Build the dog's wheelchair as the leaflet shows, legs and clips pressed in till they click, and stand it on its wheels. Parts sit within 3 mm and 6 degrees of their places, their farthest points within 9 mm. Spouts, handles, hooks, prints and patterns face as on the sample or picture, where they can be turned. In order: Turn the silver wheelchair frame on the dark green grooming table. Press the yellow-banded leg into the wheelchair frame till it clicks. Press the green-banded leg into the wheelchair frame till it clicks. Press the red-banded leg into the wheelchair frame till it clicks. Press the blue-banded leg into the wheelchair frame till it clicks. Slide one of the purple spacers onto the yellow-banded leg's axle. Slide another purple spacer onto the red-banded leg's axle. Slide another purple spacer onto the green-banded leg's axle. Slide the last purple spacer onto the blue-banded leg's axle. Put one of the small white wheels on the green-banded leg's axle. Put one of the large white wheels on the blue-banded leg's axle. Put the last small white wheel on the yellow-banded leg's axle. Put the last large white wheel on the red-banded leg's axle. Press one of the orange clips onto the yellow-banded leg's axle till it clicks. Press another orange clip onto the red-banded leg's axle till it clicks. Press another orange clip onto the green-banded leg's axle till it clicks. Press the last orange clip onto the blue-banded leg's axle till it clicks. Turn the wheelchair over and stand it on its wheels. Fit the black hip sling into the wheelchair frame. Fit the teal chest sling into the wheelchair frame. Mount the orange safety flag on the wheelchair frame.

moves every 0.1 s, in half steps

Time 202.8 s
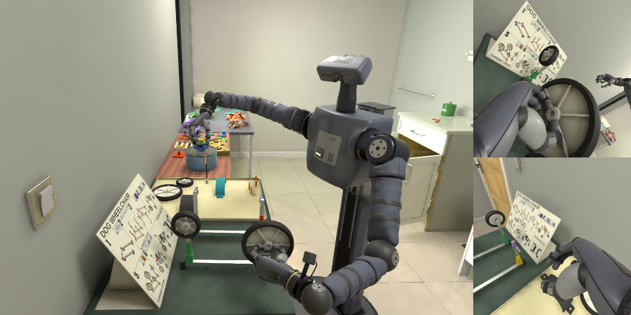C520 R463600565526587457415500448027t515525625i524568625m506567625r490540566l478539560e524577656 L523642443501501600600498499011t517472607i518437608m506455562r490457556l478458551e609650442

L499500504t500490495
L500500510502500501500
L501500513504500501500
L501500513
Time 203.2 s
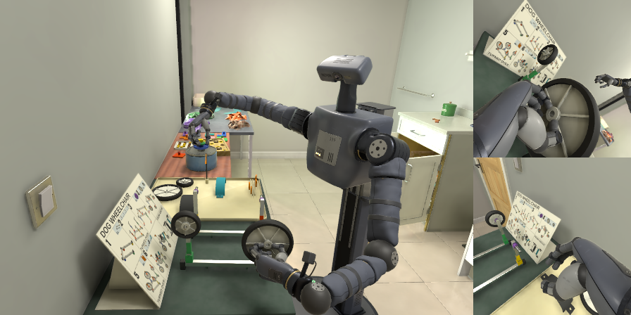C520 R463600565526587457415500448027t515525625i524568625m506567625r490540566l478539560e524577656 L523642445501499600600499499011t516472607i518437608m506455562r490457556l478458551e610651444

L500498514
L500498517
L501500520
L501500520t500493497i502511495
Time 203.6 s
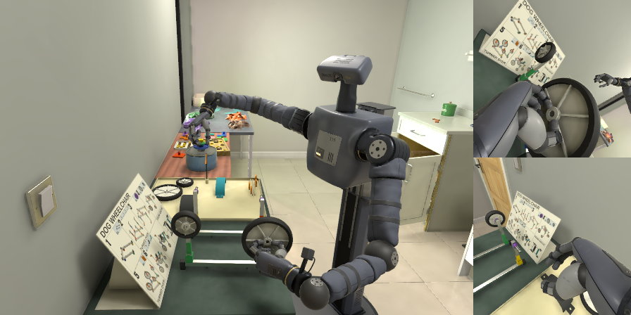C520 R463600565526587457415500448027t515525625i524568625m506567625r490540566l478539560e524577656 L523642449501499600600499499011t516472607i518437608m506455562r490457556l478458551e611652446

L500500517t500497499i501504499
L501500513t500501500i500499500
L500500507t500503500i500498500
L501500506t500504499i500497499
